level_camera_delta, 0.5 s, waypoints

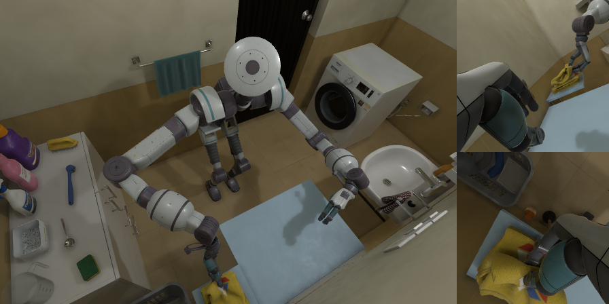R 33 1131 116, 43 33 -84, -17 95 28, 0, tips 22 45 154, 34 64 155, 6 64 155. L 530 1074 389, -41 79 -46, 52 61 60, 31, tips 22 -32 153, 30 -84 154, 6 -84 154. Base. Camera 2055, 5 82 57, 100 -6 0

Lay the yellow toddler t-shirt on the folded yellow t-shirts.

R499496502500499499538t499485500i496522500m500524500 L500500500500500500501t500500500i500500500m500499500
